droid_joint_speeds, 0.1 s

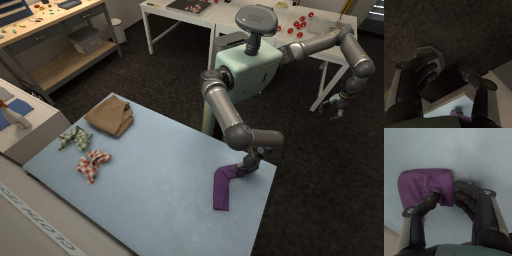R joints 99 21 -125 114 -73 1 109, 399 -185 826, -9 -28 -95, 31 90 -30, 28, tips 0 -23 145, 23 22 147, 0 22 147, -23 22 146. L joints 146 73 -143 121 -84 12 -62, 406 421 994, 0 0 -100, 97 -23 0, 43, tips 0 31 145, 23 -30 146, 0 -30 147, -23 -30 147. Torso joints 728. Base. Camera 649 -659 1824, -53 29 -80, 48 88 0

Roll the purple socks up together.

[0.00, 0.03, -0.01, 0.02, 0.00, -0.02, -0.01, 0.83, 0.000, 0.026, 0.000, 0.000, -0.025, 0.000, 0.000, -0.024, 0.000, 0.000, -0.026, 0.000, 0.00, 0.00, 0.00, 0.00, 0.00, 0.00, 0.00, 0.65, 0.000, 0.000, 0.000, 0.000, 0.000, 0.000, 0.000, 0.000, 0.000, 0.000, 0.000, 0.000, 0.000, 0.000, 0.000, 0.00]
